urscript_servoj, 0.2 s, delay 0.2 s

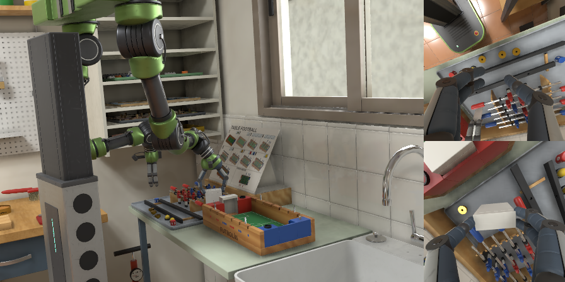R joints -40 24 63 -40 -82 -103, 529 62 113, -6 -8 -100, -82 58 0, 64, tips 0 -40 145, 12 41 146, -12 41 146. L joints -9 -24 123 -36 -81 -116, 349 244 156, 0 0 -100, 58 82 0, 33, tips 0 26 145, 12 -24 147, -12 -24 146. Torso joints 837. Base. Camera -653 -1521 589, 60 79 -13, 79 -61 -7
servoj([-0.7028, 0.4180, 1.0981, -0.7038, -1.4386, -1.7925]) # right
rq_move(126) # right
set_thumb([0.000, -0.040, 0.145]) # right
set_index([0.012, 0.041, 0.146]) # right
set_middle([-0.012, 0.041, 0.146]) # right
servoj([-0.1553, -0.4112, 2.1482, -0.6233, -1.4122, -2.0305]) # left
rq_move(189) # left
set_thumb([0.000, 0.026, 0.145]) # left
set_index([0.012, -0.024, 0.147]) # left
set_middle([-0.012, -0.024, 0.146]) # left
set_torso([0.837])
set_base([0.000, 0.000, 0.0000])

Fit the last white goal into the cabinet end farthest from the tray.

servoj([-0.6903, 0.3987, 1.4282, -0.7053, -1.6898, -1.9756]) # right
rq_move(156) # right
set_thumb([0.000, -0.018, 0.140]) # right
set_index([0.012, 0.022, 0.143]) # right
set_middle([-0.012, 0.022, 0.143]) # right
rq_move(188) # left
set_index([0.012, -0.025, 0.147]) # left
set_middle([-0.012, -0.024, 0.147]) # left
set_base([0.000, 0.000, -0.0003])
